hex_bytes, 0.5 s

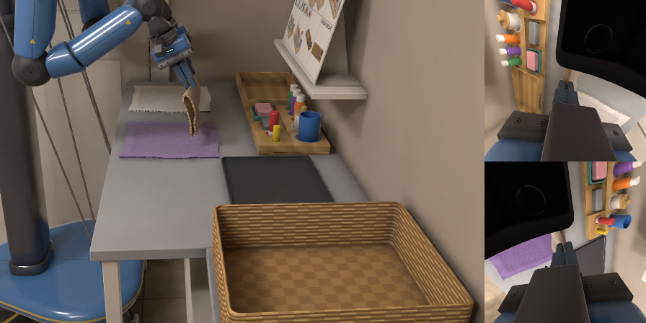R -119 463 1467, 46 89 5, 88 -46 9, 6. L -131 462 1591, 47 88 5, -88 47 -9, 4. Base. Camera 624, 2 42 91, 100 -4 0

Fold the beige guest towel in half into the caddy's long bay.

800800800800800800EB5800800800800800800FFF800807801
